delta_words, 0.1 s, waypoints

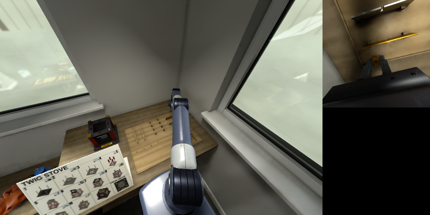R 126 769 763, 0 100 0, -88 0 -47, 26. Base. Camera 813, 0 69 73, 100 0 0

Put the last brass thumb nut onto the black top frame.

R left 90 up 30 near 50 ccw 24 close 26 B500500500
